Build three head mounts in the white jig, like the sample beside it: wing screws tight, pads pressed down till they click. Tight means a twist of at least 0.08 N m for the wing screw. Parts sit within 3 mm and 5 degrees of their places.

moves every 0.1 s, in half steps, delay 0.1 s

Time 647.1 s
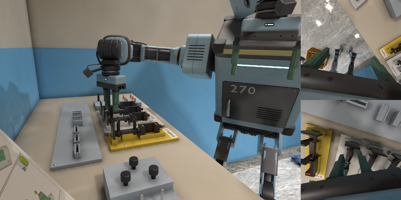C516 R465557419499600499416500554034e477506496 L569516365500600500413500549110e641474342

R500500500500388500500e499506499 Le500498500
R500500500500388500500
R500502500501388501500
R500500500501388501500
R500500500501388501500
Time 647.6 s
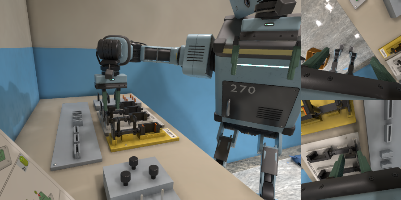C516 R465557419499600500418499443034e477506496 L569516365500600500413500549110e641474342

R500500500500388500500
R500500500500386500489
R500500500500386500500e499504499
R500500500501414501470
R500500500500460500500
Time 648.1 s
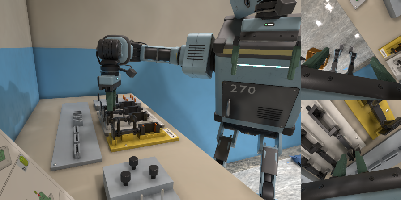C516 R465557419499600500501500400023e477506496 L569516365499600500413500549110e641474342

R500498500500490500500
R500500500
R500500500500526500500
R500500500500572500500
R500500500500602500500
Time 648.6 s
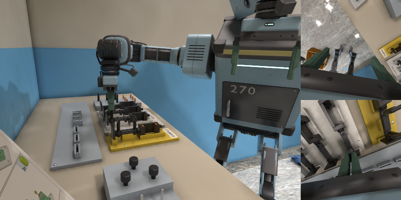C516 R465557419499600500503500400006e477506496 L569516365499600500413500549110e641474342

R500500500500610500500
R500500500500612500500e500506500 Le499500499
R500500500500612500500
R499502501500612500500
R500500500500614500500
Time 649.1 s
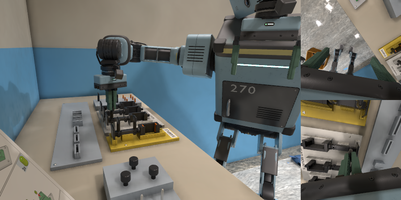C516 R465557419499600500421499439006e477506496 L569516365499600500413500549110e640474342

R500500500500614500500
R500500500500612500500
R500500500500612500500
R500500500500612500500e500504503
R499500501500612500500
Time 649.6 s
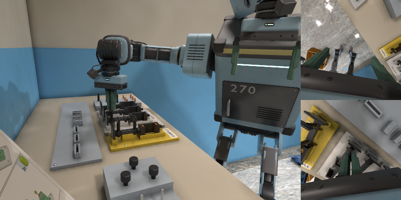C516 R465557419499600500409499540006e477506496 L569516365500600500413500549110e640474342

R499500501500612500500
R500500500500614500500
R500502500500614500500
R500502500499612501500
R500500500500612500500e500506503 Le499500499
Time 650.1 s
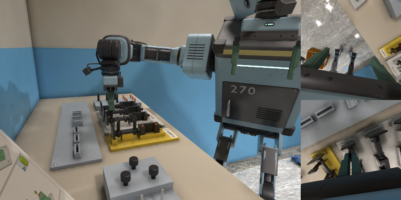C516 R465557419499600500492500600006e477506496 L569516365499600500413500549110e640475342

R499500501499612499500
R499502501500612500500
R500502500500612500500
R500502500500612500500
R499500501500588500500
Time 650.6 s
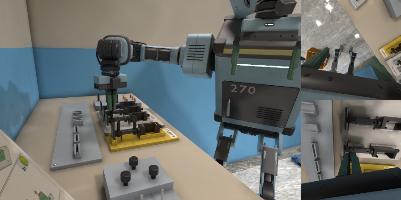C516 R465557419499600500583501555006e477506496 L569516365499600500413500549110e640475342

R499500501500542500500
hold
hold
R500500500501500501512
hold
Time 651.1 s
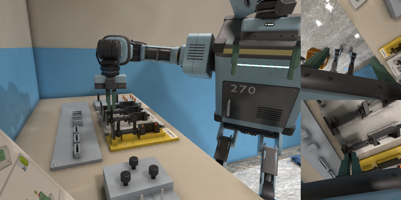C516 R465557419500600499598501519006e477506496 L569516365499600500413500549110e640475342

hold
R500500500
R500500500500492500516
R500500500500452500500
R500500500500410500500e499506501
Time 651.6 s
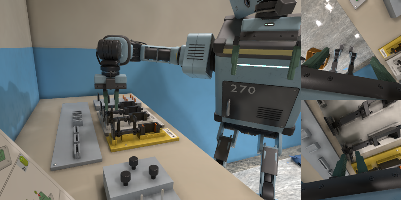C516 R465557419499600500598501521032e477506496 L569516365499600500413500549110e640475342

R500500500500392500500 Le501496501
R500500500500388500500
R500500500500388500500e497502500
R500502500501388501500
R500500500501388501500
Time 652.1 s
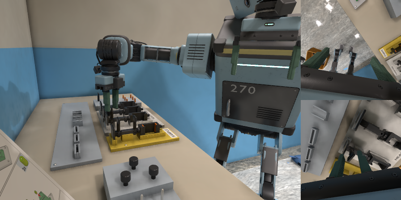C516 R465557419499600500538501592034e477506496 L569516365500600500413500549110e640474342

R500498500500386500500
R500500500500386500500
R500500500500388500500
R500500500501388501500e499506499 Le501500499
R500500500501388501500
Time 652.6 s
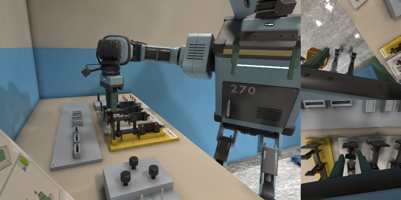C516 R465557419499600499429500570034e477506496 L569516365500600500413500549110e640474342

R500502500501388501500
R500500500500388500500
R500500500500388500500
R500500500501388501500
R500500500501388501500
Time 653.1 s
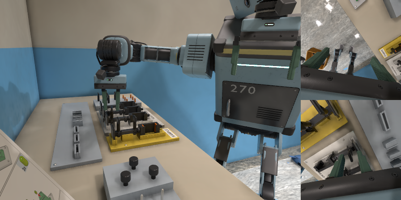C516 R465557419499600499402499482034e477506496 L569516365499600500413500549110e640474342

R500500500501388501500e499506499 Le500500500
R500500500500388500500
R500500500500386500500
R500498500500388500500
R500500500501396501466
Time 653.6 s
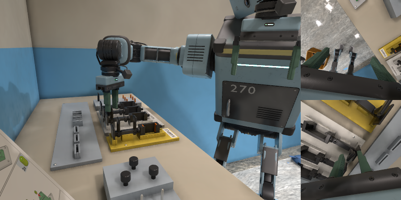C516 R465557419499600499480499402034e477506496 L569516365500600500413500549110e640474342

R500500500501434501500
R500500500
hold
R500500500500508500500
R500500500499548499500
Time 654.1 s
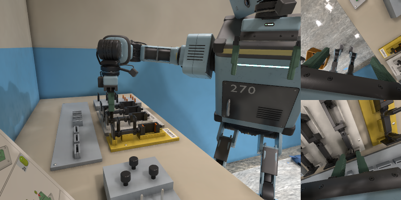C516 R465557419499600500519500402027e477506496 L569516365500600500413500549110e640474342

R500500500499590499500
R500500500500608500500e497504500
R500500500500612500500
R500500500500612500500
R500500500500612500500
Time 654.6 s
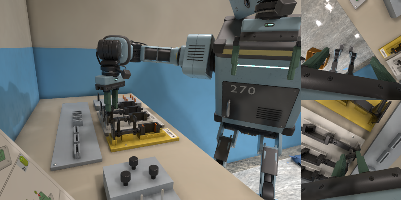C516 R465557419499600500444500417027e477506496 L569516365500600500413500549110e640475342

R500502500500612500500
R500502500500614500500e500506500 Le499500499
R499502501500614500500
R499502501500612500500
R499502501500612500500
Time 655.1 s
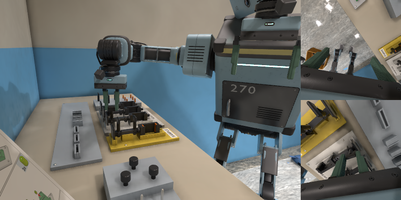C516 R465557419499600500400499509027e477506496 L569516365499600500413500549110e640474342

R499502501500612500500
R499502501500612500500
R499502501501612499500
R499502501501614499500e499502499
R500502500500614500500
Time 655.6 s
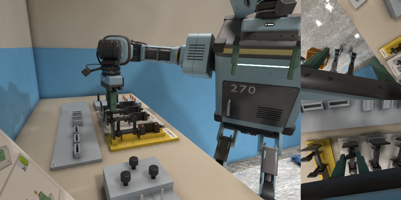C516 R465557419499600499460500592027e477506496 L569516365499600500413500549110e640475342

R500502500500612500500
R499502501500612500500
R499502501500612500500e500506500 Le500498500
R499502501500612500500
R500502500499612499500
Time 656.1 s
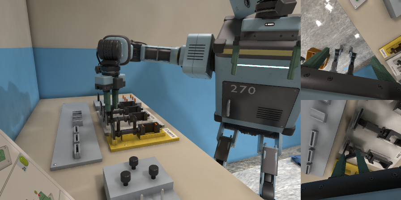C516 R465557419499600500561501579027e477506496 L569516365499600500413500549110e640475342

R500502500499606499500
R500502500500566500500
hold
hold
hold
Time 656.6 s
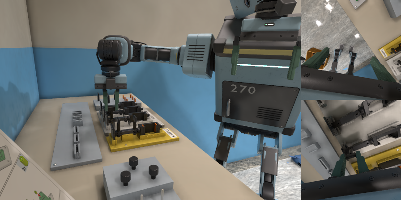C516 R465557419499600500598501519027e477506496 L569516365499600500413500549110e640475342

R500502500499500499510
R500502500499500499507
hold
R500500500
R500500500500474500500
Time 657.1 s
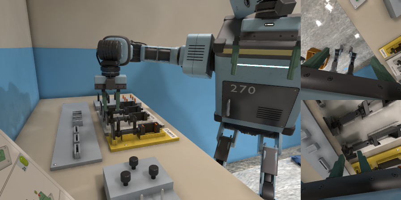C516 R465557419499600499598501518034e477506496 L569516365500600500413500549110e640475342

R500498500501428501500
R500498500501398501500
R500500500500388500500
R500500500500388500500e499504499
R500500500501388501500
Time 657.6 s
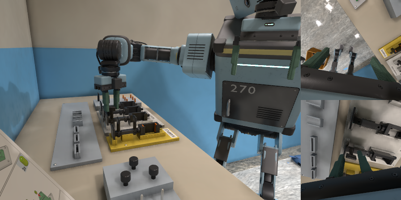C516 R465557419499600499548501588034e477506496 L569516365499600500413500549110e640475342

R500500500501388501500
R500498500500388500500
R500500500501388499500
R500500500501388501500e499506499 Le499500499
R500500500501386501500 Le501492501
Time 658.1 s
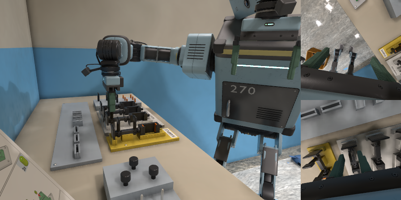C516 R465557419499600500455500589034e477506496 L569516365499600500413500549110e640475342

R500502500500386500500
R500500500500388500500
R500500500501388501500
R500500500501388501500
R500500500500388500500
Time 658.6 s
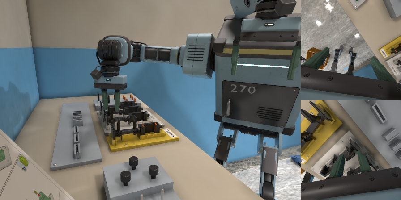C516 R465557419499600500400499503034e477506496 L569516365500600500413500549110e641474342

R500500500500388500500
R500498500501388501500e497504500
R500500500501388501500
R500500500500388500500
R500498500500388500489
